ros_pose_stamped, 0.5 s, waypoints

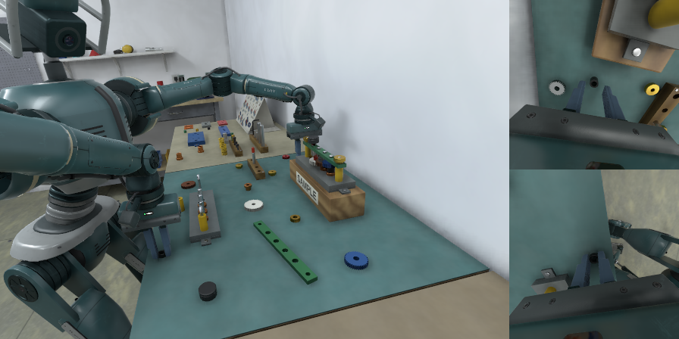R 283 -147 14, 0 0 -100, -93 -38 0, 16. L 585 344 47, 0 0 -100, -93 -38 0, 33. Base. Camera 595 -593 384, -19 91 -37, 98 17 -8
right_pose: {position: {x: 0.2827, y: -0.1469, z: 0.0144}, orientation: {x: -0.830, y: 0.557, z: 0.000, w: 0.001}}
right_gripper: {position: 0.0158}
left_pose: {position: {x: 0.5854, y: 0.3436, z: 0.0469}, orientation: {x: -0.830, y: 0.558, z: -0.001, w: 0.001}}
left_gripper: {position: 0.0328}
base: {forward: 0.0000, left: 0.0000, turn_left: 0.000}

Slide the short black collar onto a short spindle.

right_pose: {position: {x: 0.2894, y: -0.1256, z: 0.0755}, orientation: {x: -0.830, y: 0.558, z: 0.002, w: 0.000}}
right_gripper: {position: 0.0000}
left_pose: {position: {x: 0.5854, y: 0.3436, z: 0.0468}, orientation: {x: -0.830, y: 0.558, z: 0.001, w: 0.002}}
base: {forward: -0.0003, left: 0.0000, turn_left: 0.000}
